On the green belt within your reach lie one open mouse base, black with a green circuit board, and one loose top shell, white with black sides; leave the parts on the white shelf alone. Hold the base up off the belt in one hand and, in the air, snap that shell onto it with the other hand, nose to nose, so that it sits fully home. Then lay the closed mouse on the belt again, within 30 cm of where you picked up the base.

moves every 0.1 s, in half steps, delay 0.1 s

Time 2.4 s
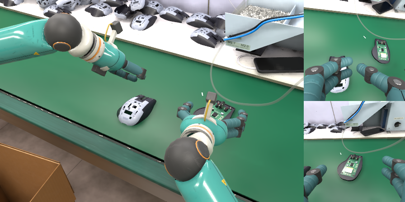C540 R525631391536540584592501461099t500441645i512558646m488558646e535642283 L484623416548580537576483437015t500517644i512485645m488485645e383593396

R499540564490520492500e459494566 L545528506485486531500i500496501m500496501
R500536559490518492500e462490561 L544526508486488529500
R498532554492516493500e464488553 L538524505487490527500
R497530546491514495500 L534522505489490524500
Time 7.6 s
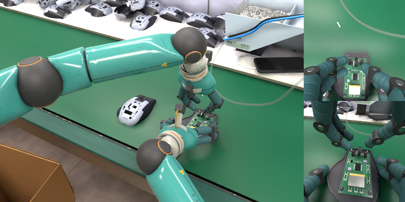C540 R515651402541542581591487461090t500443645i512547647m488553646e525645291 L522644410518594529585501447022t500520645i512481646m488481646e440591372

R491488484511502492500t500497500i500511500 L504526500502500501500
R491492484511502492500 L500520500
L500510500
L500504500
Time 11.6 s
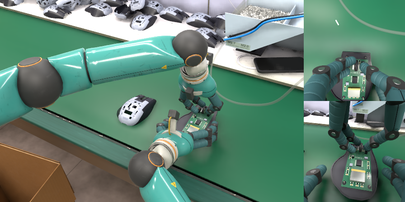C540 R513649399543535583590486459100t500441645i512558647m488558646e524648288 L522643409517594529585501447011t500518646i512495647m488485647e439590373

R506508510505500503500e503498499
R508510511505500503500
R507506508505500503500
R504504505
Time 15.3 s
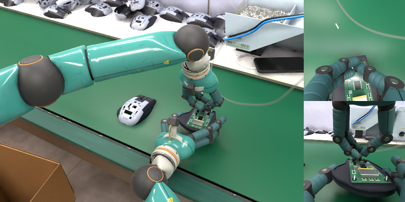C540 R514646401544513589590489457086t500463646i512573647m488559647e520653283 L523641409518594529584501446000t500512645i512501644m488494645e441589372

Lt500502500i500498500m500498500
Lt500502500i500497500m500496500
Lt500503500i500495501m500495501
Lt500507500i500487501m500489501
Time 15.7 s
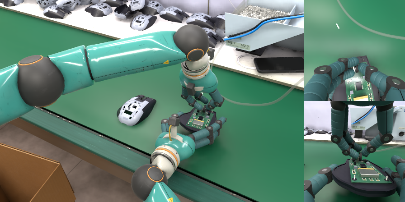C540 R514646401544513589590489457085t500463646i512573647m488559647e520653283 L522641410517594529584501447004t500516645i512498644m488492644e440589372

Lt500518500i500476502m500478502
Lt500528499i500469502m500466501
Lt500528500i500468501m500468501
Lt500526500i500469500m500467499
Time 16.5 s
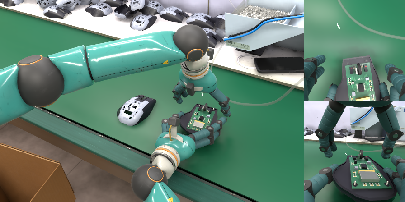C540 R514646401545513589589489457085t500465646i512573647m488560647e520653283 L522641410517594529585501447123t500571646i512432647m488430646e440589372

hold
hold
hold
hold
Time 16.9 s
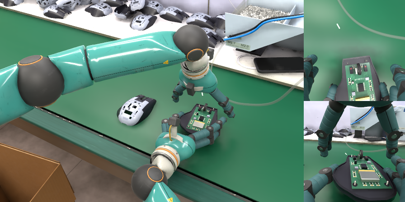C540 R514646401544513589589489457085t500465646i512573647m488560647e520653283 L522641410517594529585501447126t500575645i512426647m488426646e440589372

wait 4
L498492499
L497478496
L494464494
L489454492500504500500
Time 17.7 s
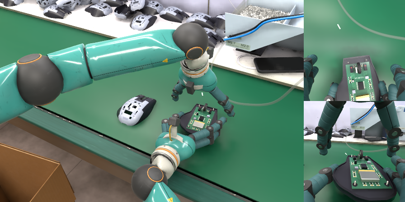C540 R514646401544513589589489457085t500465646i512573647m488560647e520653283 L522638410517594529585501447126t500575645i512426647m488426646e439587373

L481454497499510502500
L474466502499520506500
L470480504498526508500
L469488506498528508500
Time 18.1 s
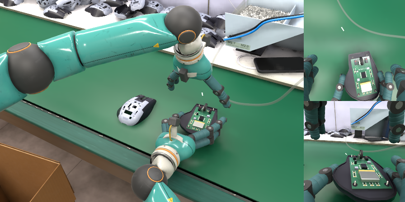C540 R514646401544513589589489457085t500465646i512573647m488560647e520653283 L517630409518595527578503438126t500575645i512426647m488426646e433584378

L469492506498528508500
R499498497500498500500 L471496507499530506500
R498496495500496500500 L473498508497530505500
R498496495497494501500 L473498508496528507500
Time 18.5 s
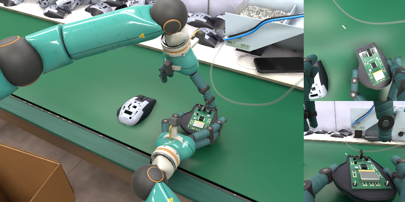C540 R514646401544513589590489458085t500465646i512573647m488560647e521653282 L511628410518596522563506423126t500575645i512426647m488426646e427584383

R497496494497492501500 L471500507498528508500
R498494492500490500500 L473502508498528508500
R496494491500490500500 L472502510498528508500
R496492491498488499500 L473500508499528506500
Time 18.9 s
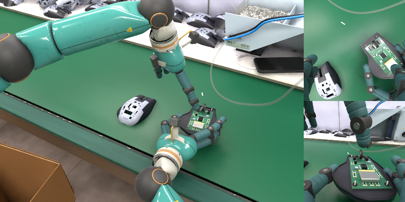C540 R513645399538514591592489463085t500465646i512573647m488560647e524652280 L505628412517597517545507411126t500575645i512426647m488426646e422584386

R494492490498486499500 L473502508499528506500
R492492489498486499500 L473504508498528508500
R492492489497486501500 L473504508498528508500
R492492489497486501500 L473506508499528506500
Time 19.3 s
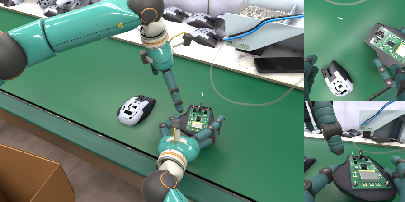C540 R512643397529516594595488473085t500465646i512573647m488560647e529649276 L499629414515598512525508403126t500575645i512426647m488426646e418584388

R491492491498486499500e528482490 L472508510499528506500
R491492491498486499500e528482490 L472510510498530508500
R489492492497486501500e524482490 L474510511498528508500
R489492492497488501500e521482491 L474510511499528506500
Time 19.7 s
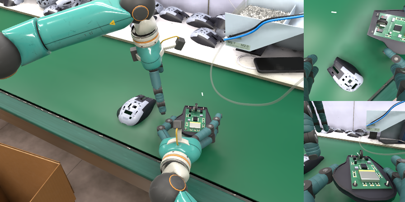C540 R510642395519518597598488483085t500465646i512573647m488560647e535646274 L493631416512599508503508400126t500575645i512426647m488426646e415585390

R488492493500488500500e522482494 L474514511499528506500
R489494494500488500500e522484494 L474518511498528508500
R489494494498488499500e519484494 L474518511498528508500
R492494493497488501500 L474518511498528508500
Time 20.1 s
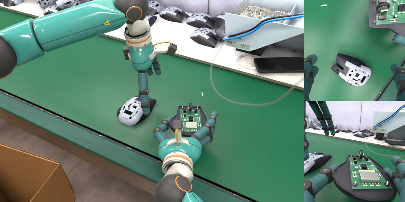C540 R507640394510518598599488492085t500465646i512573647m488560647e539642273 L487634418509600505481506402126t500575645i512426647m488426646e412586391

R491494495497490501500 L474520511499528506500
R493494496498492499500 L476518510499526506500
R491494495500492500500 L479516509499524506500
R493496496500492500500 L479516509499522506500
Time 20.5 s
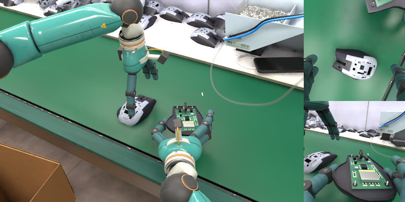C540 R506639393504520598599488498085t500465646i512573647m488560647e542640272 L482637420505600503464504407126t500575645i512426647m488426646e410587392

R495498497500492500500 L482514508500520504500
R495496497500494500500 L485512506500516504500
L489508503498512504500
R498498499498498499500 L495504502
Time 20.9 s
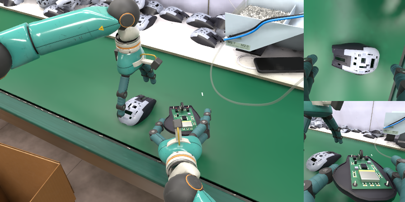C540 R504638392499520598599488504085t500465646i512573647m488560647e544638271 L478641421501600502449502414126t500575645i512426647m488426646e408588392

R500500500
R500500500500500500500
hold
hold
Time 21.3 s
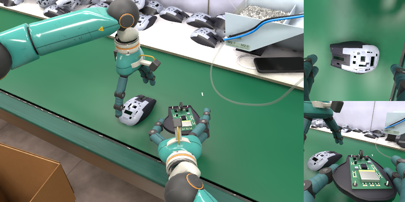C540 R504638392498520598599488504085t500465646i512573647m488560647e544637271 L478641422501600501448501414126t500575645i512426647m488426646e408588392

L500510500501504498500
L500522500501506498500
L497530501500506500500
L497530501500506500500
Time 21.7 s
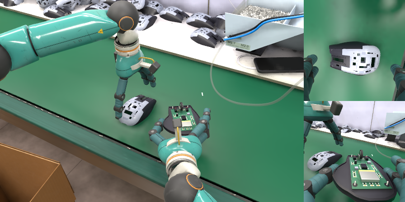C540 R504638392498520598599488504085t500465646i512573647m488560647e544637271 L478644422502600501446502416126t500575645i512426647m488426646e408590392

L498528499
L500524500500502500500
L500520500
L500516500
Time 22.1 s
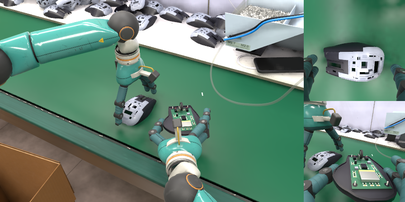C540 R504638392498520598599488504085t500465646i512573647m488560647e544637271 L477650422501600501444502417126t500575645i512426647m488426646e407593392

L500510500
hold
hold
hold
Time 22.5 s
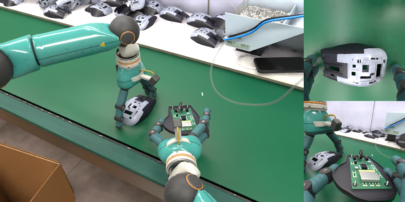C540 R504638392498520598599488504085t500465646i512573647m488560647e544637271 L477651422501600501444502417126t500575645i512426647m488426646e407593392

Lt500494500i500505500m500506500
hold
Lt500495500i500505500m500505500
Lt500496500i500504500m500505500
Li500504500m500505500
Lt500497500i500504500m500505500
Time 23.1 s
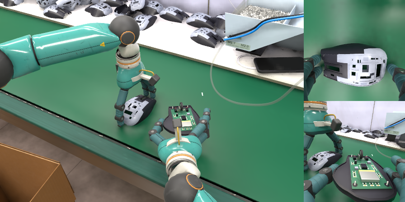C540 R504638392498520598599488504085t500465646i512573647m488560647e544637271 L477651422501600501444502417115t500567646i512434647m488436647e407593392

Lt500497500i500504500m500505500
Lt500502500i500504500m500501500
Lt500497501i500501500m500503500
Lt500491502i500504501m500506501
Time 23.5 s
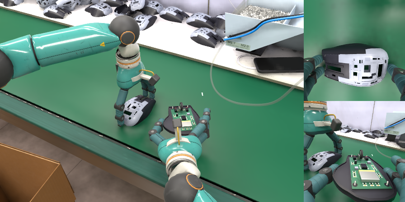C540 R504638392498520598599488504085t500465646i512573647m488560647e544637271 L477651422501600501444502417113t500567645i512437647m488438646e407593392

Lt500484503i500508502m500510502
Li500509502m500511502
Lt500484502i500511502m500513502
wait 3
R500500500503502499500 L500500500
R499502502504504500500 L500498500
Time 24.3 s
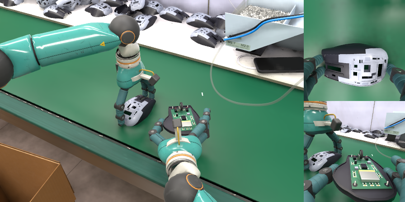C540 R504638392498520598599488504085t500465646i512573647m488560647e544637271 L477651422501600501444501417110t500565646i512438647m488439647e407593392

R499502502504504500500
R499500502504504497500 L500496500
R499500502504506497500 L500492500
R499502502505506498500 L500490500
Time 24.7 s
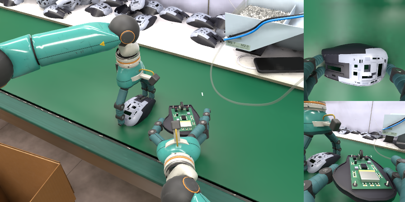C540 R504638392502517599599487500085t500465646i512573647m488560647e540641271 L477651422501600501444502417109t500564646i512438647m488439647e407593392

R499502502507506499500 L500488500
R499500502507506499500 L500476500
R499500502505506498500 L501462498t500486502i500510501m500512501
R499502502505506498500 L504448493500496500500i500510500m500511500
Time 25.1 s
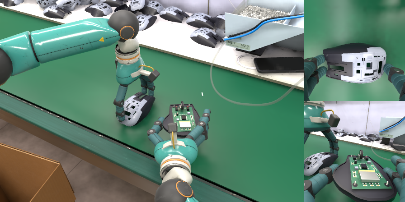C540 R504639392506513599599487496085t500465646i512573647m488560647e537645271 L477647422501600501444501417101t500560647i512441648m488443647e407591392

R498502504505506498500 L509434487502492501500t500491500i500509500m500510500
R498500504505506498500 L517428473502486501500t500493499i500507499m500507499
R499500502505504498500e490508501 L526428462500482500500t500492498i500507499m500507499
R500502500504504497500 L529436455500478500500t500504498i500501499m500503499
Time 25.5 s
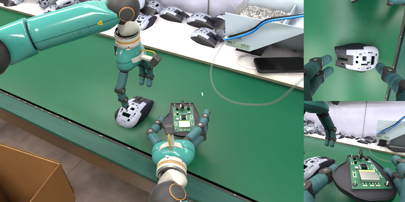C540 R503639393511509599599486491085t500465646i512573647m488560647e533649271 L480632417501600502450502413074t500546647i512453648m488456647e410583392

L522462469502484501500t500503499i500503499m500505500
Lt500500499i500504499m500505500
R499500502 Lt500496500m500505500
R500500500 L500500500t500495500i500505500m500505500
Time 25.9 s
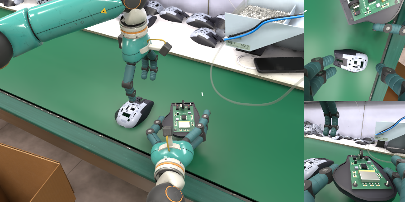C540 R503639393512507599598485489085t500465646i512573647m488560647e532649271 L483625412500600503458503409069t500546646i512458646m488461647e412580391

Lt500499500i500498500m500495500
L498504504500502500500t500509500i500488500m500485500
L495510509500504500500t500518500i500480500m500476500
L491518513500506500500t500524500i500475500m500473500
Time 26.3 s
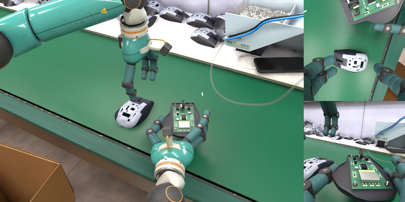C540 R503639393512507599598485489085t500465646i512573647m488560647e532649271 L483626413500600503457502410078t500548646i512453647m488454647e412581391

L489522517500508500500t500523499i500477499m500476499
L487524520500510500500t500515499i500485499
L487526520498510499500
L487526520498510499500i500498500
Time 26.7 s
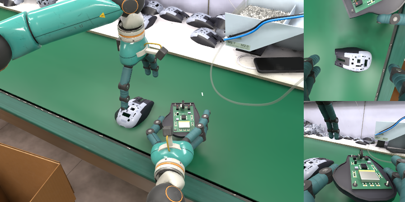C540 R503639393512507599598485489085t500465646i512573647m488560647e532649271 L481631416501600502451502413126t500574645i512427646m488427646e410583392

L488524518500510500500
L490520515500508500500
L491518513500506500500
L493516512500506500500
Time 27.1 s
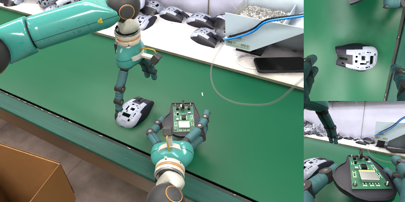C540 R503639393512507599598485489085t500465646i512573647m488560647e532649271 L478635420501600501446502416126t500575645i512426646m488426646e408585392

L494512511
L497508505501502498500
hold
hold
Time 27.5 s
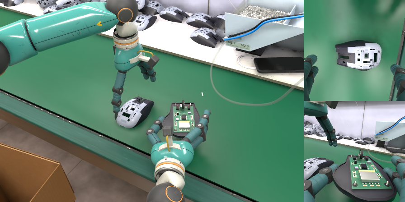C540 R503639393512507599598485489085t500465646i512573647m488560647e532649271 L477638422502600502444502417126t500575645i512426646m488426646e407586393

L497512496
L495526493
L495538493500498500500
L495542493500496500500
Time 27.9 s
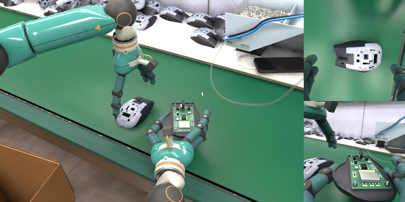C540 R503639393512507599598485489085t500465646i512573647m488560647e532649271 L477641421502600502444502417126t500575645i512426646m488426646e406589393

L497540494
L497534496
L499528497
L500522500
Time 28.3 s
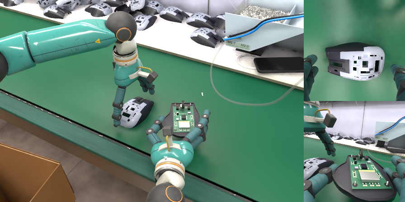C540 R503639393512507599598485489085t500465646i512573647m488560647e532649271 L476649420502600502445502416126t500575645i512426646m488426646e405592393

hold
L500504500
hold
hold
Lt500494500i500506500m500506500
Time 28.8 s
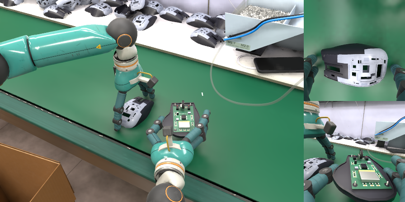C540 R503639393512507599598485489085t500465646i512573647m488560647e532649271 L476652420502600502445502416126t500575645i512426646m488426646e405593393

hold
Lt500494500i500505500m500505500
Lt500495500i500505500m500505500
Li500505500m500505500
Lt500496500i500505500m500505500
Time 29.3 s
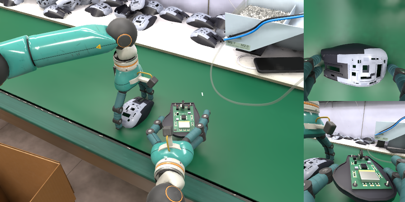C540 R503639393512507599598485489085t500465646i512573647m488560647e532649271 L476652420501600502445502416114t500567645i512436646m488436647e405593393

Lt500496501i500501500m500505500
Lt500501501m500505500
Lt500497502i500504501m500502501
Lt500490503i500508502m500506502
Lt500484503i500512502m500509502
Lm500511502
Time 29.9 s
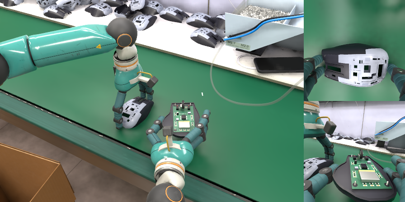C540 R503639393512507599598485489085t500465646i512573647m488560647e532649271 L476651420501600501445502416111t500566646i512438647m488439647e405593393

Lt500485502i500512501m500511501
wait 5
L500500500
L500498500
R499500502503502499500
L500496500
L500492500
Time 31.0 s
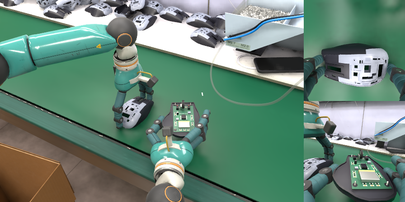C540 R503639393513506599598484488085t500465646i512573647m488560647e531650271 L476651420501600502445502416110t500566646i512438646m488440647e405593393

L500490500
R502500501500502500500 L500488500t500484501i500513501m500511501
L500476500
R499500502 L500462500
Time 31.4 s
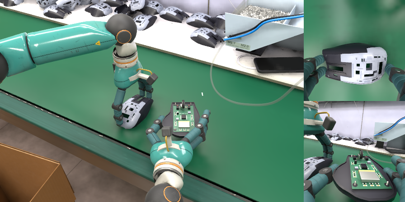C540 R503639393514506599598485487085t500465646i512573647m488560647e530651271 L476647420501600502445502416101t500560646i512442647m488443647e405591393

R500500500503502499500 L505448496500496500500t500487501i500513501m500511501
R500500500 L508436489500492500500t500490500i500512501m500510500
L518430476500488500500t500491500i500508500m500508500
L526428464502482501500t500491499i500507499m500508499
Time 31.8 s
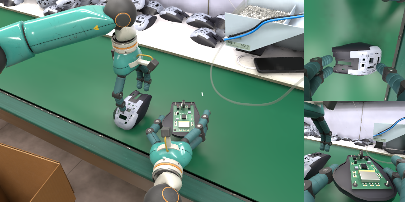C540 R503639394515505599598484486085t500465646i512573647m488560647e529651271 L478635417501600502450502413074t500546647i512456648m488455648e406585393

L532436458502480501500t500506499i500501499m500501499
L523462471500486500500t500503499i500505499m500504499
Lt500500499i500505500m500505500
R499500502 L500500500m500505500
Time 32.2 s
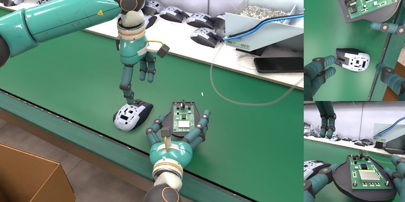C540 R503639394514505599598484486085t500465646i512573647m488560647e529651271 L482626411501600503459503409069t500547646i512461646m488460647e410581391

R500500500 Lt500496500i500505500m500505500
Lt500499500i500494500m500494500
L498504504t500509500i500485500m500485500
L494510506500502500500t500518500i500477500m500477500
